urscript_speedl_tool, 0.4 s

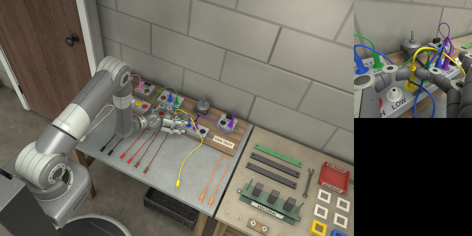R 64 1203 1023, 87 17 47, 48 0 -88, 5, tips 0 -16 159, 30 96 176, 0 12 161, -30 96 175. Base. Camera 1289, 5 77 64, 100 -6 0

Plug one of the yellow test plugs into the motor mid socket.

speedl(in_tool([-0.019, -0.001, 0.003, 0.00, 0.00, 0.00]), a=5)
rq_move(255)
set_thumb([0.000, 0.003, 0.000])
set_index([0.000, -0.003, 0.000])
set_middle([0.000, -0.006, -0.003])
set_ring([0.000, 0.000, 0.000])
set_base([0.000, 0.000, 0.000])
